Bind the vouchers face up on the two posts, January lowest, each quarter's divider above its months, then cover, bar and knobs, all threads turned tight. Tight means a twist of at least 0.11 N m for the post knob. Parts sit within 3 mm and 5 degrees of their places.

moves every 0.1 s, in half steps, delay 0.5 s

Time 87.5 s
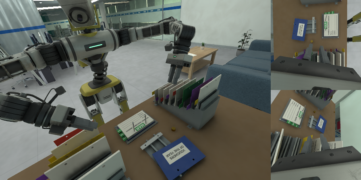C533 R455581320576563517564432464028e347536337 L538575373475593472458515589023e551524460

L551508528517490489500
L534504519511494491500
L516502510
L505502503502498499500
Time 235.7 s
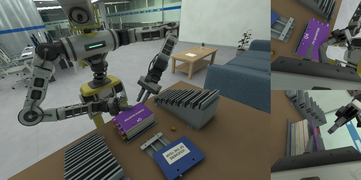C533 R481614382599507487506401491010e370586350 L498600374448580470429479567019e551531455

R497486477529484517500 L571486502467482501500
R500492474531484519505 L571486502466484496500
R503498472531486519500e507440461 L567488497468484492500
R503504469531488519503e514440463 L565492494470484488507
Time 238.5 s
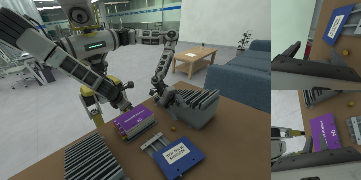C533 R481604372528584546555525420022e421502341 L540605348538533414481594528102e548543442

R500500500
hold
hold
hold
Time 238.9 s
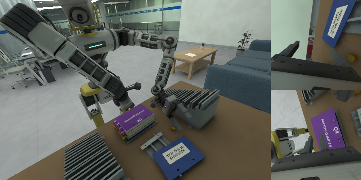C533 R482603373517586549547537420022e426501344 L544614341542531414487595528108e544548436

hold
L502500499
R503500495 L503500495 B497500500
R508500488 L507500489 B494500500
R511500486 L511498486 B490500500
R513500484 L512500483 B488500500
R512500483 L512500483 B488500500
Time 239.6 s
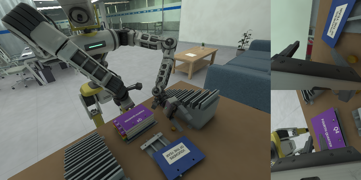C533 R482603373516586549547537420022e426501344 L544614341542531414487595528108e545548436

R510500484 L511500486 B490500500
R508500488 L508500488 B493500500
L505500493
R502500499
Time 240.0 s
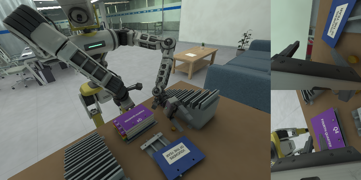C533 R482603373516586549547537420022e424502347 L544614341542531414487595528108e541548438

hold
hold
hold
hold
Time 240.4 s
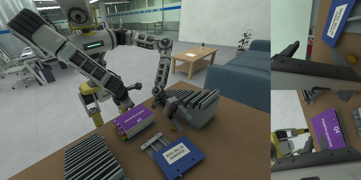C533 R481603373516586549547537420022e423504349 L544614341542531414487595528108e539549439

hold
hold
hold
hold
L503512497503500500500
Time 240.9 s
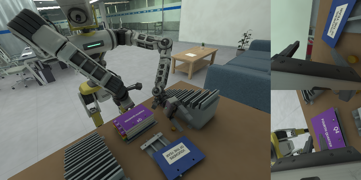C533 R482603373516586549547537420022e423504349 L544614341542531414487595528108e539549439

L503524495505500503500
L505536491508500504500
L509538485508500504500
L510526481505500503500
L511510478
L509502480
L509500482
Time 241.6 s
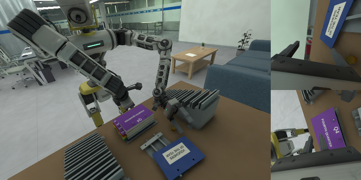C533 R482603373516586549547537420022e423503349 L545618340541534416485594531108e538550437

L505500491
hold
L500500500
L500500500500500500477
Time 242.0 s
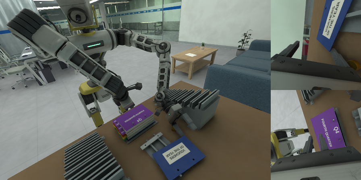C533 R482603373516586549547537420022e423503349 L547622336541537416484593533108e535553433

hold
L500498500
hold
L502498499500500500477
hold
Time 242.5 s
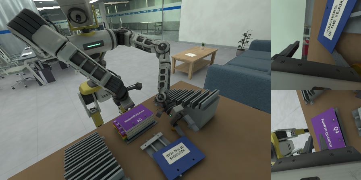C533 R482603373516586549547537420022e423503349 L548622334541537416484593533107e534553433

L500498500
hold
L500500500502500499477
L500500500
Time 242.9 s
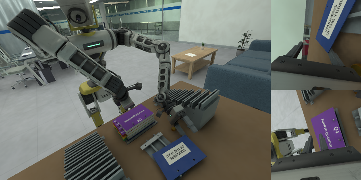C533 R482603373516586549547537420022e423503349 L548622334541537416484593533071e534553433

hold
hold
L500500500498500501477
L500498500
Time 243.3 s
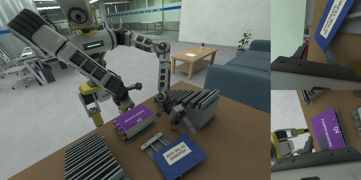C533 R482603373516586549547537420022e423503349 L548622334541537417484593533048e535552433

hold
hold
L500500500502500499484
L500496500
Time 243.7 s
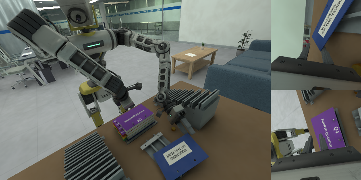C533 R482603373516586549547537420022e423503349 L548621334541537416484593533016e535552433

L500494500
hold
L500496500
L501486502497498500500
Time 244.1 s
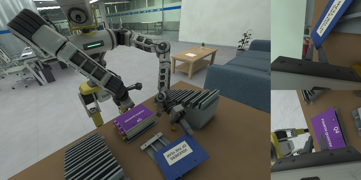C533 R482603373516586549547537420022e423503349 L548621334541537417484593534002e535552433

L505470503493496498500
L509446505491494495500
L507432512487492493500
L488438536484490490500
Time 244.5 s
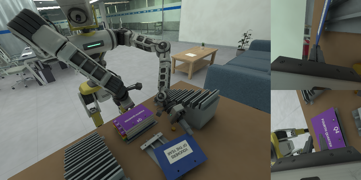C533 R482603373516586549547537420022e423503349 L548620334541538417484593534002e535551433

L464458560483490488500
L448480576481490490500
L437496582482490491500
L434504584484490490500e497532513
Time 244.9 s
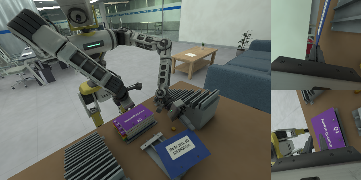C533 R482603373516586549547537420022e423503349 L549610336546530416486595527002e538547436

L434506584484492490500
L433508583485492491500
L433510583488492492500e487558519
L432512581489494493500e483572537
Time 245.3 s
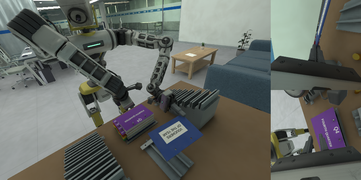C533 R482603373516586549547537420022e423504349 L539604351554516417492599514002e541549443

L432516581e480578552
L431518580496498498500e475576559
L431520574e468572559
L431518551e462564539
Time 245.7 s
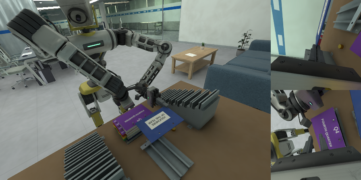C533 R482603373516586549547537420022e423504349 L525605369560504420498600503002e539559446

L432514527e460556517
L445510511e464544509
L464506506e474528503
L481502502
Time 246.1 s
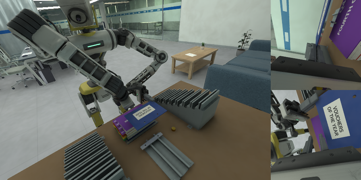C533 R482603373516586549547537420022e423503349 L510609387561500421500600500002e533575458

L494502499
hold
hold
hold
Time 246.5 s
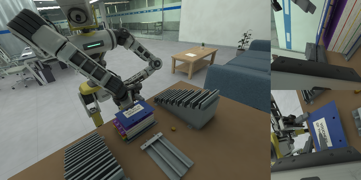C533 R481603373516586549547537420022e423503349 L498611391561500421500600500002e526585461

hold
hold
L503504500500498500500
L506506501501496502500
L504506499503496503500
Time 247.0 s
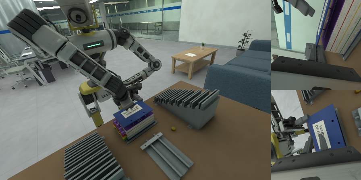C533 R482603373516586549547537420022e423503349 L497612391561500421500600500002e525585460

L502504499505498503500
L500504500505500503500
L500504500504500505500
L500502500504500505500
L500502500505500503500
L500504500505500503500
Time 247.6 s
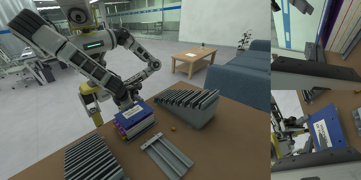C533 R482603373516586549547537420022e423503349 L498613391563502422499600502002e525586460

L500504500504500505500
L500504500504500505500
L500502500505500503500
hold
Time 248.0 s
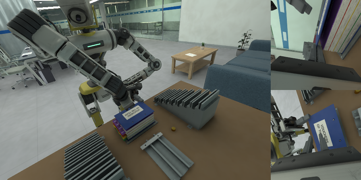C533 R482603373516586549547537420022e423504349 L498614391563507423496600506002e526585461

hold
hold
R505502491496498501500 L502498499500500500510
R514502479491498502504e508504504 L502496499500500500509
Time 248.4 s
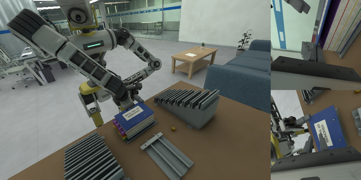C533 R482603373516586549547537420022e423504349 L498615391563512423493599510002e526585461

R525502467485496504500e515510506 L500496500
R533504455481494505506e526512513 L501496502
R540508442477494506500e534516519 L508498509500504500500
R547510431472492507505e538526521 L516498520500508500500
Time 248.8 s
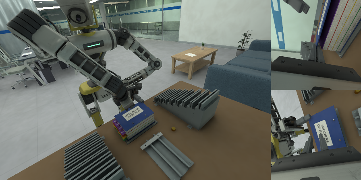C533 R482603373516586549547537420022e423504349 L498615391562513423492599511002e526585461

R550518428468490508500e542542520 L525494531500512503500
R549532430468490508503e542560517 L529492536502516509500
R544550433469492507500e540578514 L518486519508516516500
R537564441473492504500e536592512 L505480496513514526500
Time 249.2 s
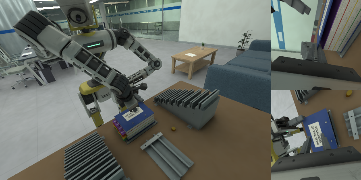C533 R488604364512592538549528417032e428506351 L498614391562513423492599511011e527584462

R527566455478494505500e523594512 L499480483514512530500
R520560468484496503500e515582516 L500484482515512531503
R514546479488498502500e512562518 L504490479515512531500
R509532485493498501500 L504496476514514530504
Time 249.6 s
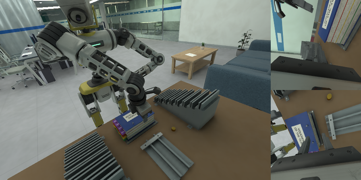C533 R498609349504598517554512416040e438519355 L504612398554517417489598514011e536574472

R505516493 L506500469514514530500
R500506497497500500500 L509504467515514531504
R500500500 L511506466515514531500
R500500500500500500500 L512508467514512530503
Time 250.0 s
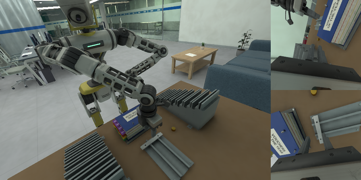C533 R504622340500600503557502418040e442537359 L504608394539537416469591526014e541563476

R500500500 L512508467516512529500
L511506466517514530504e513454484
L509506467515514531500e512444467
L508506468515514531504e511438460
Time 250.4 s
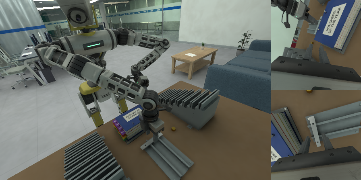C533 R505625338500600500557500418040e443540360 L505609387520554418452578540022e545553478

L508504468515514531500e507428445
Re500500500 L508502468515512531504e498418427
R500500500 L509502472511510527500e490422421
L511498473506506521500
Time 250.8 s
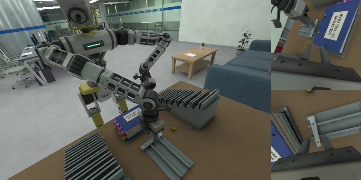C533 R505625339500600500557500418040e443540360 L508610380498565424441561553029e547543474

L510496477508508519503e483454441
L508500478512510524500e485478450
L508506478517514527503e489502458
L508506475517512527500e491516464
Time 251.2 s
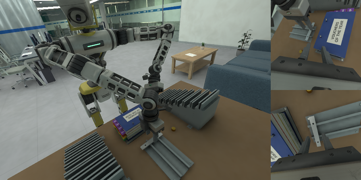C533 R505625339500600500557500418040e443540360 L510611373475570433435540565037e547527460

L507502477513510526500e492522468
L505500483508506519500e495524478
L503498487504504512500e497518487
L501498494502502506500e499512493
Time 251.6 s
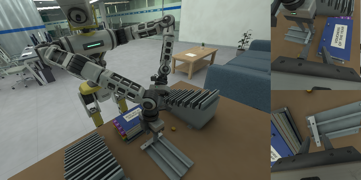C533 R505625339500600500557500418040e443540360 L512611367459569440434524572043e544522449

Le500502500
L500500500500500500500
hold
hold
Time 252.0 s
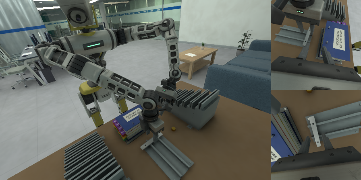C533 R505625339500600500557500418040e443540360 L514611363444566449437507577043e543526443

hold
hold
R500514500500500500494 L504498505504496499500
R502528499 L509496511507492497500e503488510
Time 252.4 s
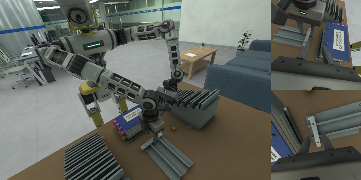C533 R505625339500600500557500418040e443540360 L514611362443565450437505578043e542526443

R500534500e499546511 L515494519512488496500e502480519
R500532500e498542510 L520492528516484495500e504468520
R499520498e499526508 L524488532519480492500e500458523
R501506502500500500466e501508504 L527486537521476491500e504460530
R500500500 L528484541524476491500e503468536
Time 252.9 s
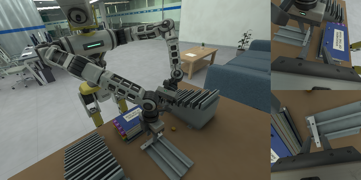C533 R505628338500600500557500418034e443543361 L515611364445567450435504576043e543525444

L528484541526476491500e503474539
L530484540525474490500e503478539
L530484540525474490500e502480534
L530484543524474491500e500482528
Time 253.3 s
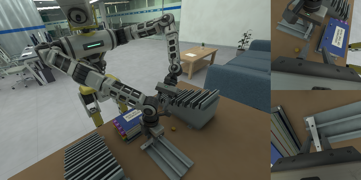C533 R505632339500600500557500418017e443549363 L520608370457577453425498566043e543517450

R500498500 L530486543524474491500e499482527
R500486500 L530486543525474490500e498484523
R500466500e490470475 L530484543525474490500e496484521
R500440500e481458464 L530482543525472490500e495484517
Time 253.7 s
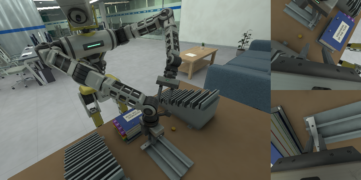C533 R505632338500600500557500418017e443549363 L526604380471587461413493550043e544512458

R497420503e474448459 L528482544525474490500e496488514
R486418521500498500500e466432455 L527482543524476491500e497488515
R474428544 L526482541522476492500e496490511
R464458563500498500500 L523484538521478491500e499496508
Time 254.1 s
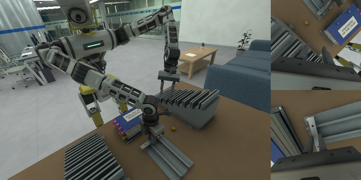C533 R505629339500600500557500418017e442546360 L533601389484595473405492530043e544509464

R457490571501498502500 L519486533519482492500e502502509
R464506560501498502500 L515492524513486494500e502506506
R476506540501498502500 L511496517510490497500e502506506
R486504521 L505498509
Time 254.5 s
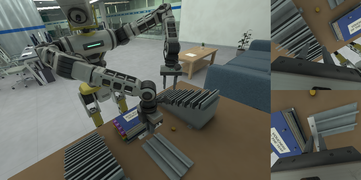C533 R502612343500600499558499418017e435531351 L539597399494599489401496510043e543506467

hold
hold
hold
hold
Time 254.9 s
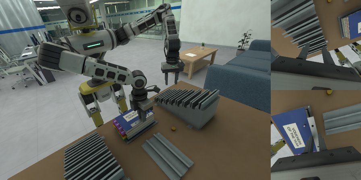C533 R494611356500600500559500419017e430524347 L542595404500600499400500498043e543507469

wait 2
R493504511
R488508520
R488512517
R493516511
R497518505
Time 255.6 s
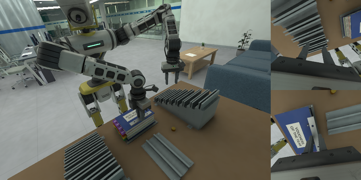C533 R494612356500600500559500419017e430524347 L542595405500600500400500498043e543507469

R500516503
R500514500
R500512500
R500508500500498500500
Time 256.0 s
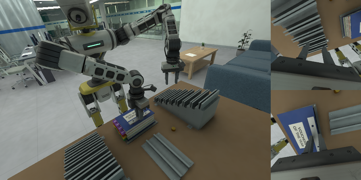C533 R492614360500600500559500419017e430524347 L542595405500600500400500498043e543507469

R500504500
hold
hold
R500500500500500500515
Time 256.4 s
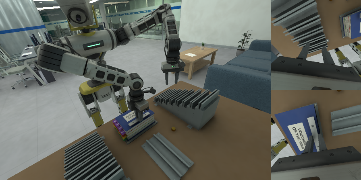C533 R491617360500600500559500419017e431526347 L542595405500600500400500498043e543507469

hold
R500500500
hold
L499500493
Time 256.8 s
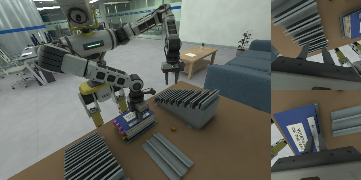C533 R492618360500600500560500420017e431527347 L542595405500600500400500498043e543507469

L498500478500506500500e504512486
R500492500 L494500458500512500500e507524471
R500478500 L491500438500518500500e505530452
R488466492 L487500418499524498500e500532430
R468458480 L485502402500530500500e491528412
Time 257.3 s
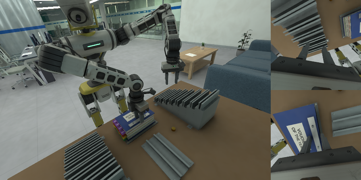C533 R491618360500600500560500420032e431527347 L542595404500600500400500498043e543507468

R444458466 L483502393500532500500e479520401
R423466452 L481504391500532500500e469518402
R411474444 L482518396499534498500
R407476442 L484540405497536500500
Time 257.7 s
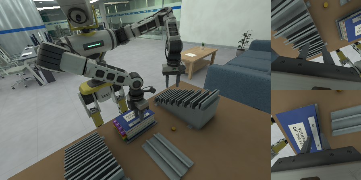C533 R490614360500600500560500420032e429523346 L540595391500600500401500512043e544513458

R405476443 L489566426497534500500
R405474443e392498475 L495590455499530498500
R408476444 L500596477499524498500
R408476444e392510490 L501590492499518498500
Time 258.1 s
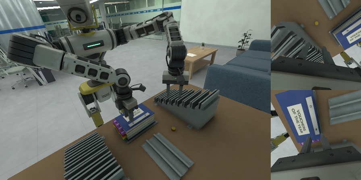C533 R475606350500600500560500420032e413515339 L536597368500600500407500536043e538518436

R413476447e395514498 L502572499499512498500
R420478452 L503550500499508498500
R437484461 L503528500500506500500
R456490474 L501512502
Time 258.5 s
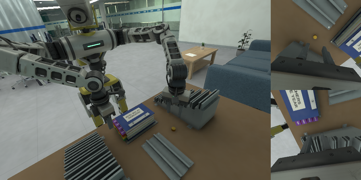C533 R454600337500600500560500420032e389513333 L534614356500600500417500556043e531532423

R475494485
hold
hold
R502500499
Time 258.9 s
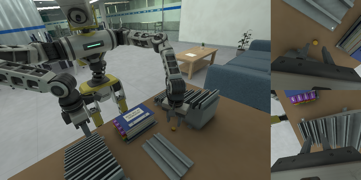C533 R437596327500600500560500420032e369516334 L535626356500600500422500562043e529540421

hold
hold
hold
hold
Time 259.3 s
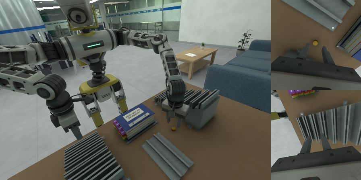C533 R434595325500600500560500420032e366516335 L535626356500600500422500562043e529540421

L502520499500500500497
L502540496500500500495
L500548497
L502542499
L500526500499500498500
hold
